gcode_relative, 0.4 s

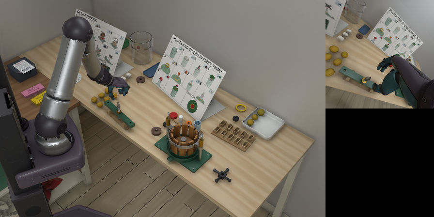R 416 300 173, 0 0 -100, 97 24 0, 44, tips 15 17 124, 24 76 125, 6 76 125, -10 40 66, -22 40 59. Base. Camera 7 -1048 1391, 32 66 -68, 90 -43 1

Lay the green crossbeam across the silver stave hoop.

G91 G1 X-0.5 Y0.8 Z-8.0 A-0.1 B-0.3 C0.2 S44.3
